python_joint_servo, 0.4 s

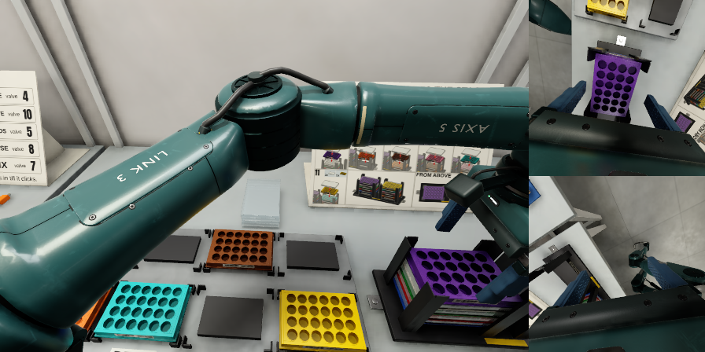R joints 106 101 -83 131 -76 109 -61, 259 -403 166, 0 1 -100, -100 -5 0, 104. L joints 98 -17 -88 63 -82 96 6, 402 -166 133, -2 3 -100, 96 27 -1, 104. Torso joints 360. Base. Head 21 39. Camera 109 30 442, 73 27 -62, 35 -94 0
right.servo_j([1.858, 1.762, -1.440, 2.287, -1.328, 1.910, -1.061])
right.gripper.move(0.104)
left.servo_j([1.718, -0.296, -1.529, 1.105, -1.431, 1.668, 0.112])
left.gripper.move(0.104)
torso.move(0.360)
base.move(0.000, 0.000, 0.000)
head.move(0.359, 0.673)

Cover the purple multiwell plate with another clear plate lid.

left.servo_j([1.736, -0.051, -1.496, 1.284, -1.419, 1.720, -0.188])
